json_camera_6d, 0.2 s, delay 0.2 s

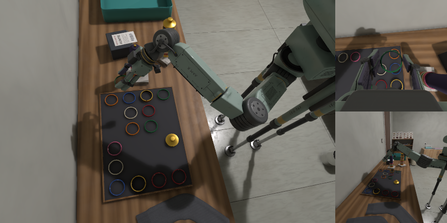R -177 -128 756, -71 41 58, -12 -87 47, 59. Base. Camera 841, 9 -41 -91
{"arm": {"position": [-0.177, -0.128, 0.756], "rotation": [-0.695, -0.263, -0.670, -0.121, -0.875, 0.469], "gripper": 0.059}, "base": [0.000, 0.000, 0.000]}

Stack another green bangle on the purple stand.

{"arm": {"position": [-0.149, -0.228, 0.740], "rotation": [-0.683, -0.393, -0.616, 0.083, -0.879, 0.469], "gripper": 0.055}, "base": [0.000, 0.000, 0.000]}
